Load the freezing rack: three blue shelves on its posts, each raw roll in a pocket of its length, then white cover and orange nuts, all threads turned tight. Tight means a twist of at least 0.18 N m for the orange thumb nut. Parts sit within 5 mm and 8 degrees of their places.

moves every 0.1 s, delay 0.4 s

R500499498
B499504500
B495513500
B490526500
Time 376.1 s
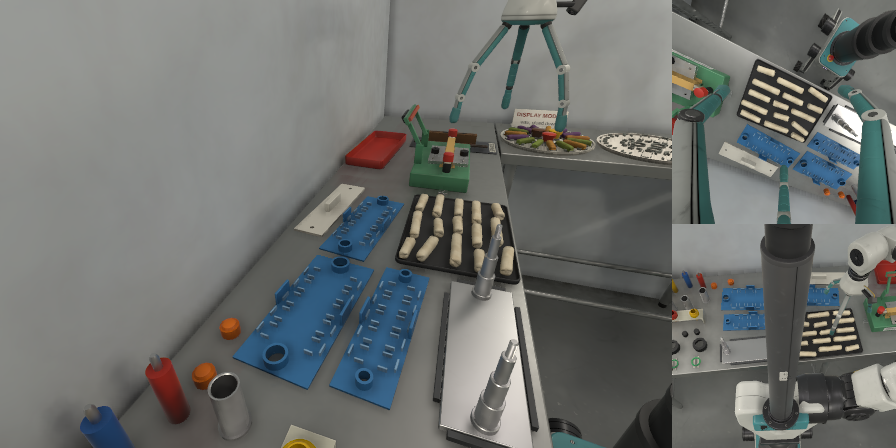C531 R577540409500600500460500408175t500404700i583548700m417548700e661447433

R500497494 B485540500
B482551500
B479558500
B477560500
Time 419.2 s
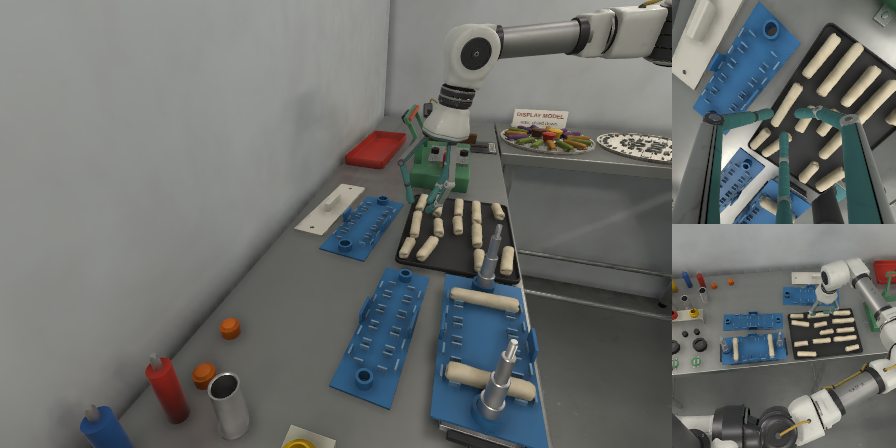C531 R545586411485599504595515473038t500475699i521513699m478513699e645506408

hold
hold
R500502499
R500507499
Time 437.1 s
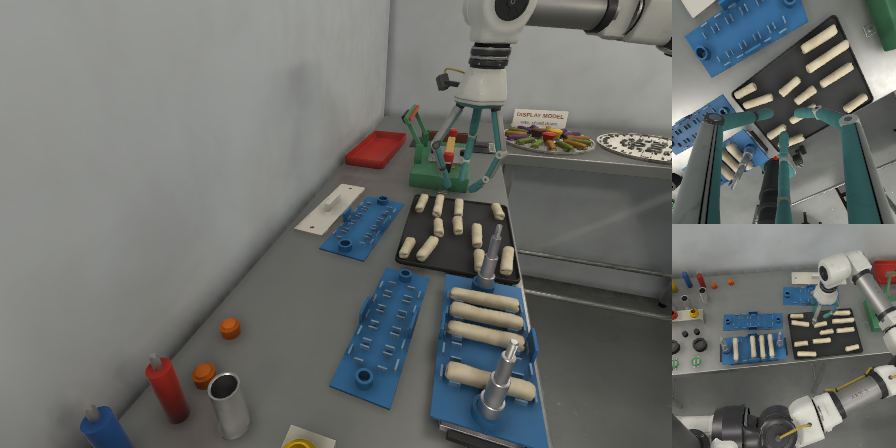C531 R559570401496600500600504509037t500475699i522512699m479512699e650504407

R508531548501518501500
R507533540501512501500
R505530526
R502522512
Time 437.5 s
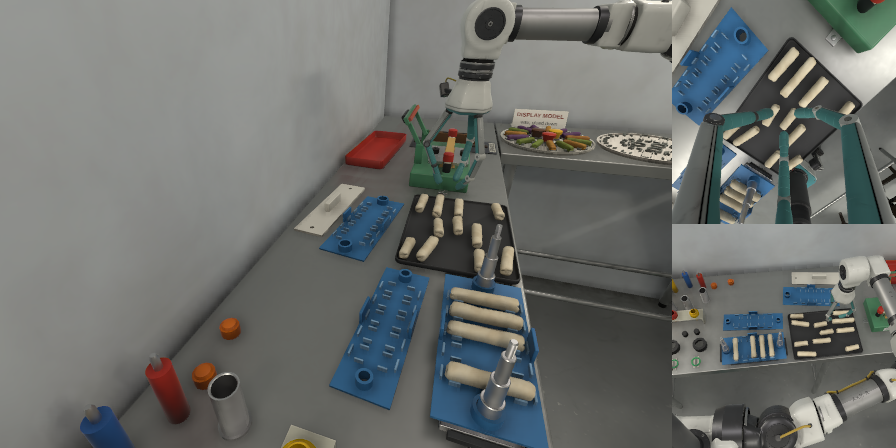C531 R561577420496600501598504480037t500475699i522512699m479512699e653506407

R501512503501501500500
hold
hold
R500499498500500500500
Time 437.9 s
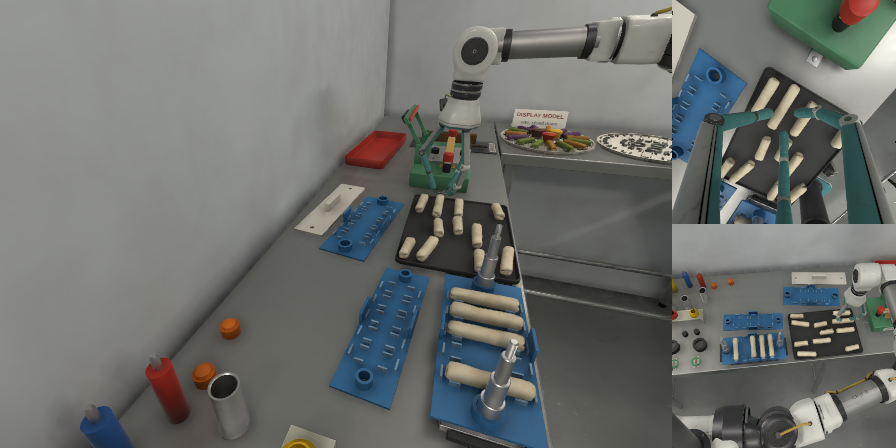C531 R563588433495600501594505467037t500475699i522512699m479512699e653509408

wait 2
R500506498
R501514498
R501521498
R501522499t500503500i498499500m502499500e495503501
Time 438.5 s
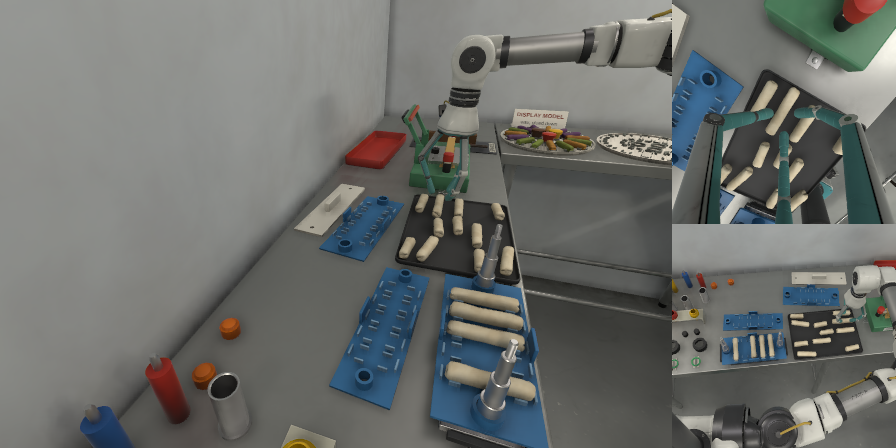C531 R563591434495600502594505467037t500475699i522512699m479512699e652510408

R500516499t500505500i496498500m504498500
R500508499t500505500i496498500
R500502499t500505500i496498500m504498500
Rt500501500i499499500m500499500
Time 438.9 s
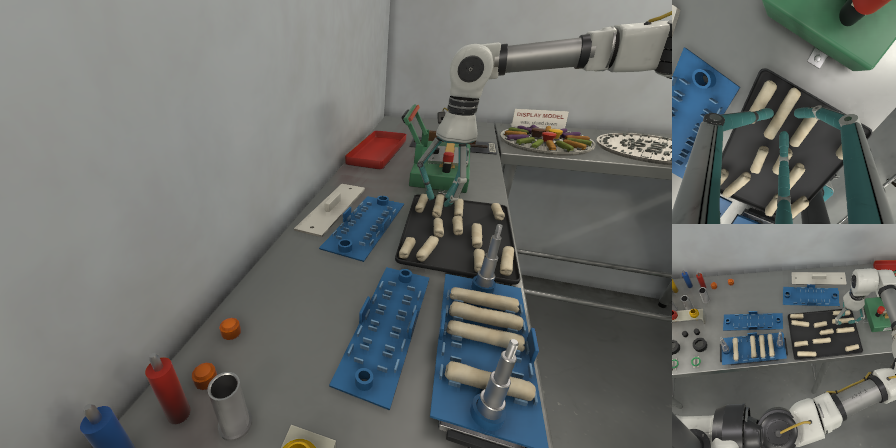C531 R563596434496600502594505467037t500475699i522512699m479512699e652511408

Rt500504498i495496498m505496498
R501498498t500504498i495496498
R501493498t500506499i495496499m506496499
R501485497m504497499
R499472493t500505499i496497499
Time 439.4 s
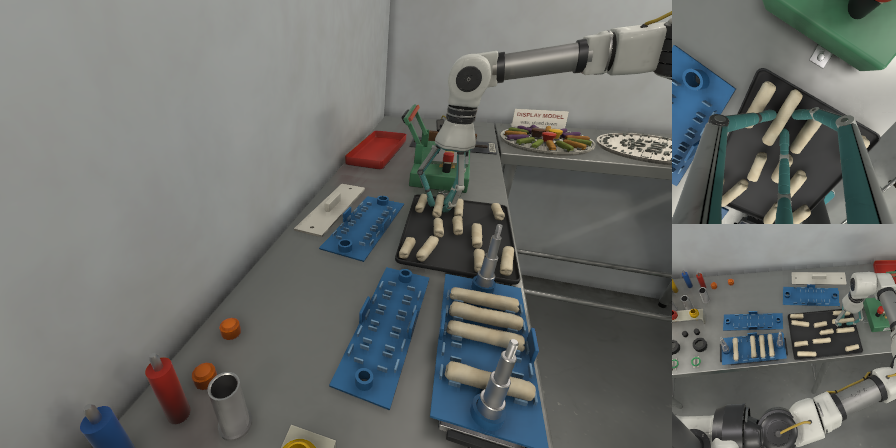C531 R563599434495600502594505467028t500480700i517511700m483511699e651511408

R498461486500502500500
R496455471500507500500
R494455456500512500500
R492460444500518500500
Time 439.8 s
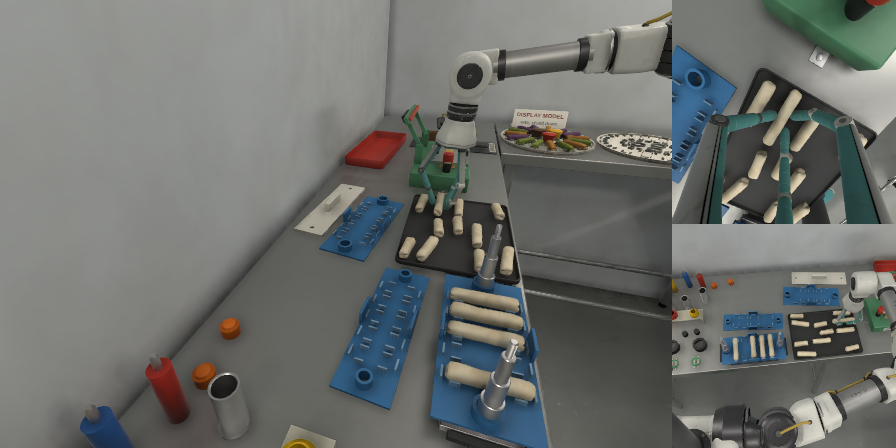C531 R563597434495600502594505467023t500481699i515509699m486510699e652511408

R491465439500521500500
R490469437499524500500
R490471437499525500500
R490473436499525500500e484483498
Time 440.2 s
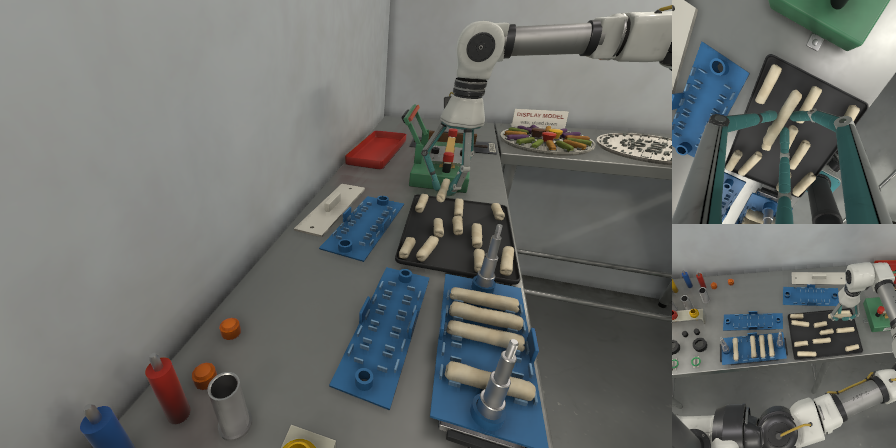C531 R562583424495600502591505459022t500482699i514509699m486509698e653508408

R490475435499525499500e480479498
R490476434499525499500
R490477434500525499500
R490479434500525500500
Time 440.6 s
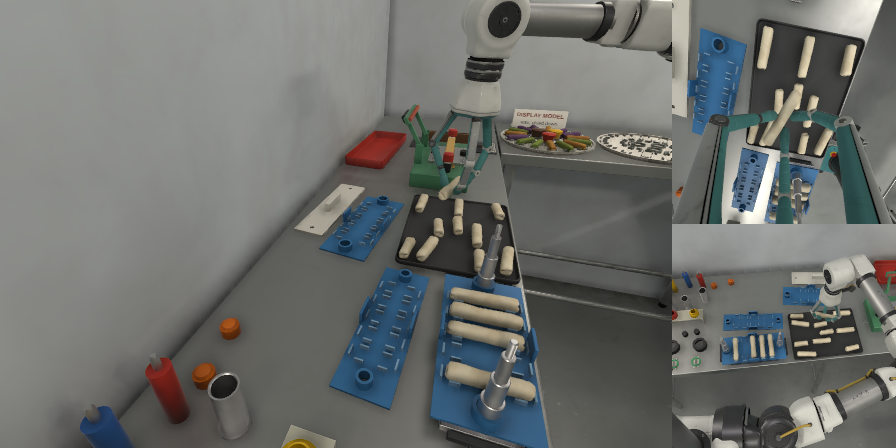C531 R559573404495600504576506436022t500482699i514509699m486509698e651505407

R490480434500525500500
R490482434499525500500
R490485433499525500500e463478490
R489489432499525500500e459478487
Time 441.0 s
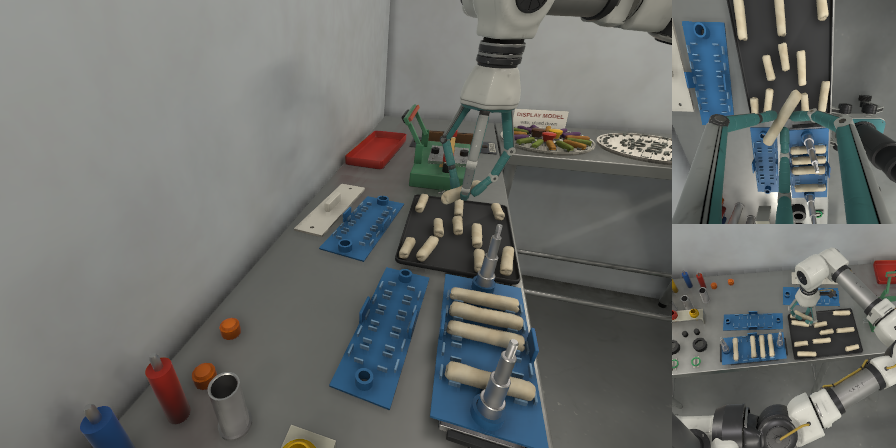C531 R556565382497600505555506417022t500482699i514509699m486509698e643498406

R489492432499525500500e458476484
R490499432499525500500
R490506433500525500500
R491518436500525500500
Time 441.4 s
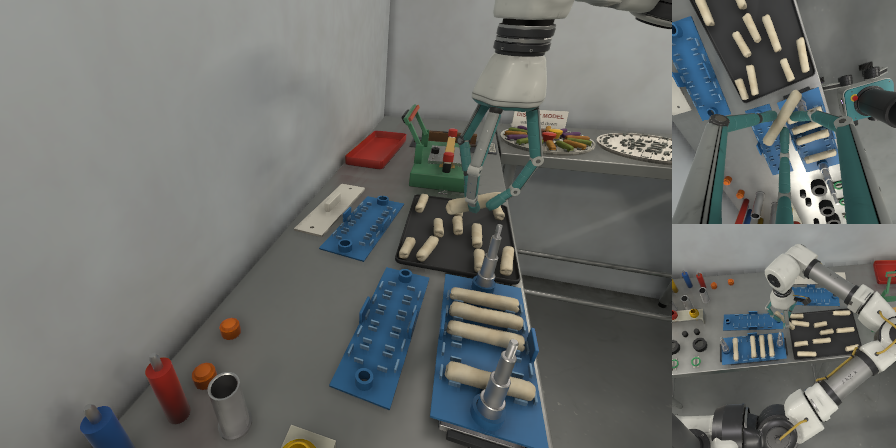C531 R553560360499600505529505405022t500482699i514509699m486509698e631491403

R491529441499525500500
R492543451499524501500e458503481
R495553462499522501500
R497557475500517501500
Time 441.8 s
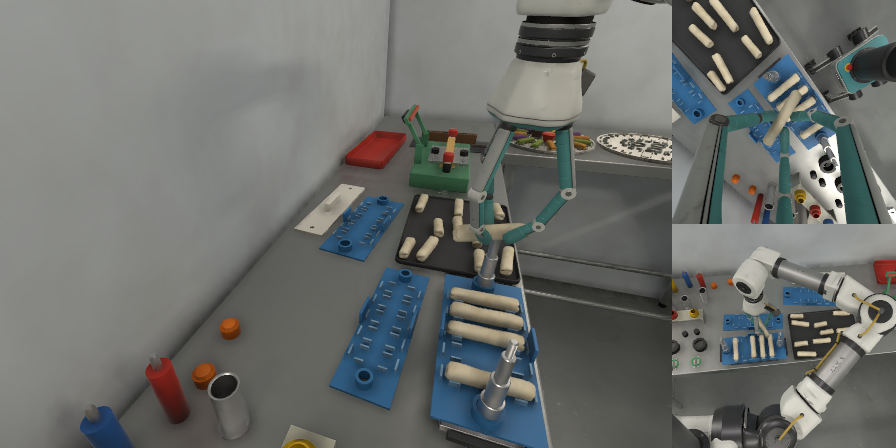C531 R550560338500600506501506400022t500482699i514509699m486509698e615483397

R499554485499511500500
R499543493
R500530497
R501515498500501501500
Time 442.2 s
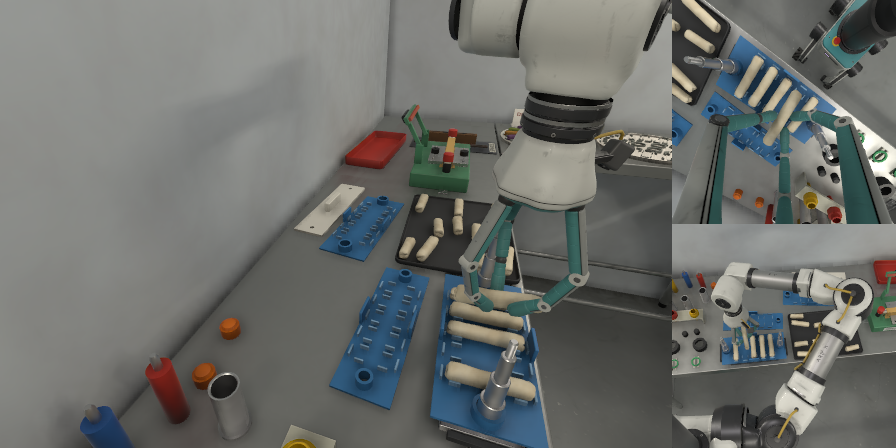C531 R547575322501600505474506403022t500482699i514509699m486509698e599482389

R501506499
hold
hold
hold
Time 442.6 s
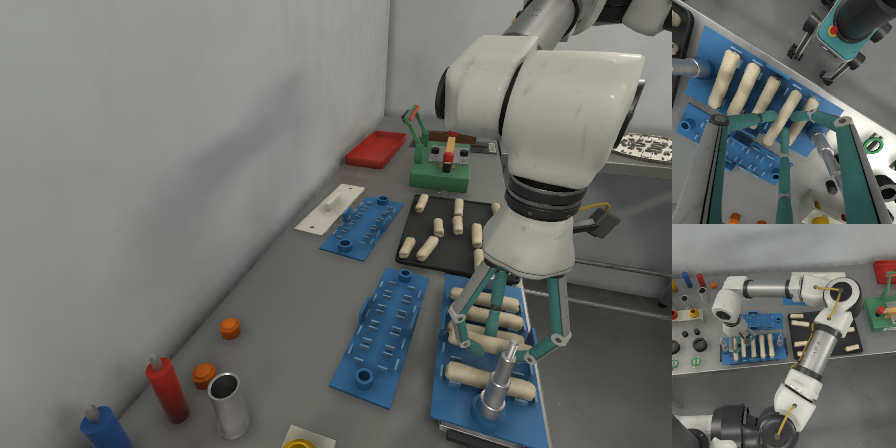C531 R547589320502600505468505405022t500482699i514509699m486509698e592489387

R501503499
R501506499
R501510499
R501510499
R501508499t500501500i500499500m500499500
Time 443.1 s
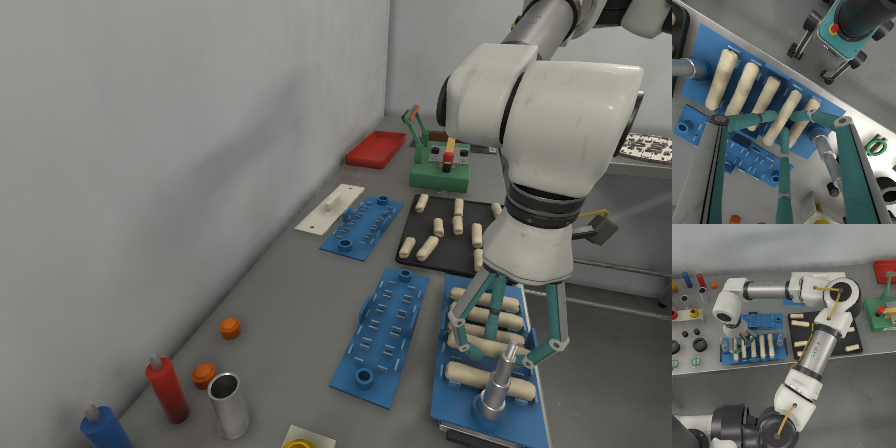C531 R547590320502600505467505406022t500482699i514509699m486509698e592490387

R501505499t500497500i504501500m496501500
R500502498t500495501i507503501m493503501
Rt500495500i507503501m493503501
R500494498m496502501
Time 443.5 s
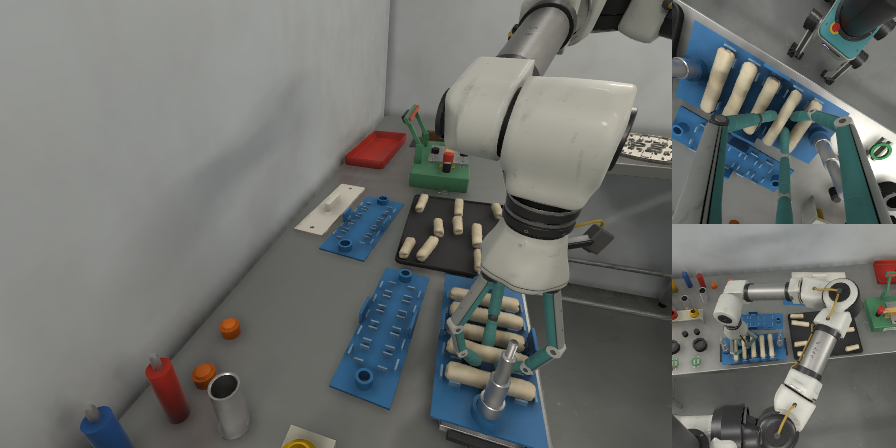C531 R547593320502600505467505406022t500482699i514509699m486509698e591491387

R500488499t500498500m498501500
R499480503t500493500i506504500m494503500
R498476509t500488500i511506500m490506500
R495477522501500499500t500485500i514508500m486508500e519491509
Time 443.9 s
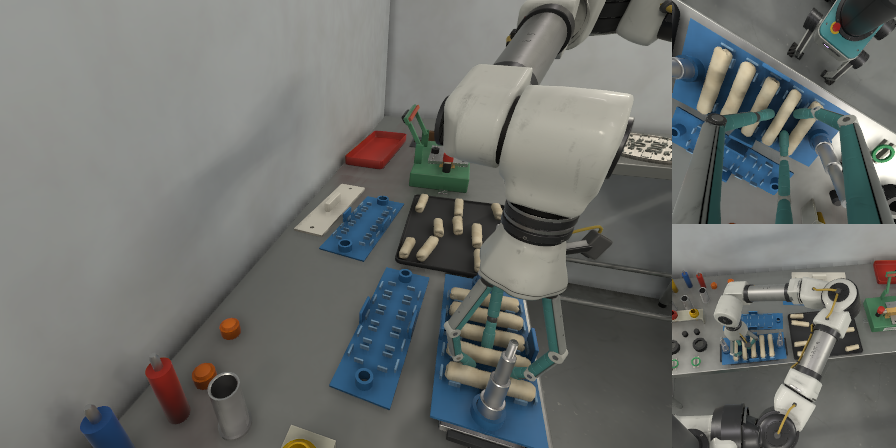C531 R547595320502600505467505406035t500476699i520512700m480512699e591492387

R491480535503500499500t500484500i515508500m485509500
R488486548504501498500t500483500i515509500m485509500
R485490555505502498500t500483500i515509500m485509500
R485494559506503497500t500483500i515509500m485508500
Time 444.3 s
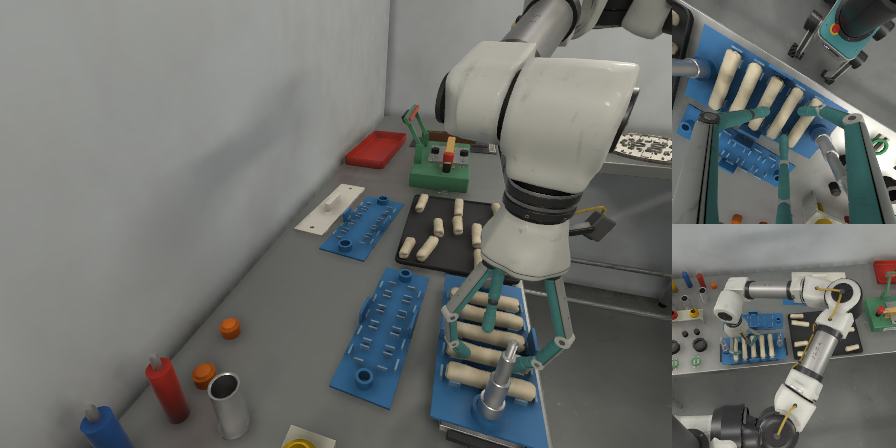C531 R547589322501600505467505406055t500466699i529517700m471517700e593490388

R484496560507503497500t500484500i515508500m485508500
R484497560508503497500t500489500m490506500
R484498561508503497500e505502503
R484498561508502497500e504499502
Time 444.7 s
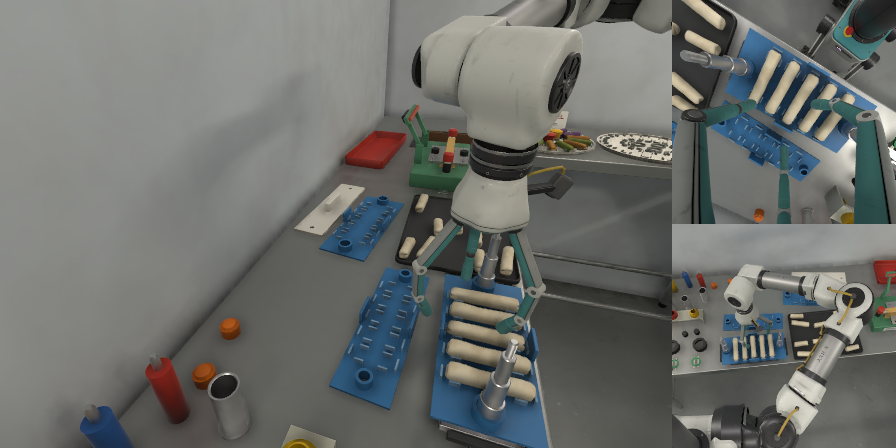C531 R542584338503600508466509406100t500443700i548528700m452528700e600488391

R484498561508502497500
R484499561507502498500
R484500560507503498500
R484500561507503498500
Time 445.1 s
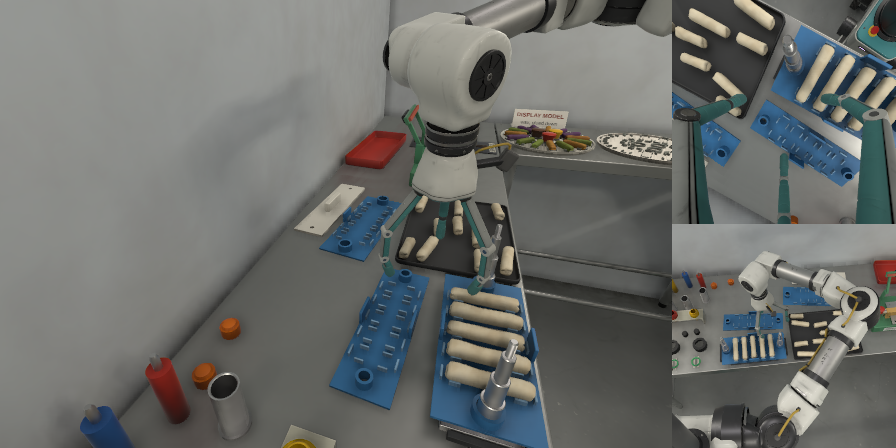C531 R536584359508598516464518409127t500430700i561534700m440535700e603489394

R484499561508503497500
R484498561508502497500
R484499560508502497500
R484500560507502498500
